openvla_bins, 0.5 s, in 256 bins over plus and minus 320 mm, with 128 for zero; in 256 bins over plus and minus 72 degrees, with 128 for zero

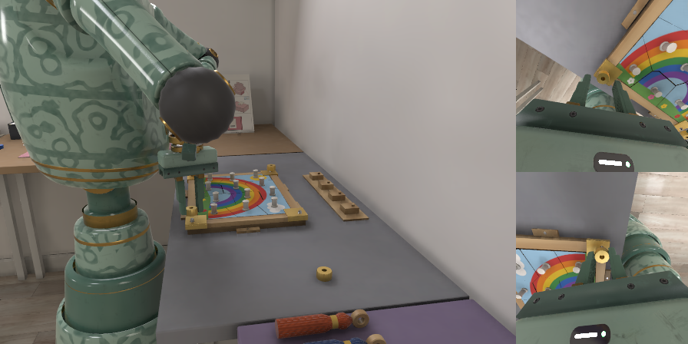R -139 73 799, 2 97 25, -90 13 -42, 25. L -190 -35 1098, 1 96 29, 54 24 -80, 41. Base. Camera 357, -1 -96 -29

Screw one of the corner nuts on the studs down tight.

128 131 127 129 128 128 0 128 134 129 128 128 128 94 128 128 128
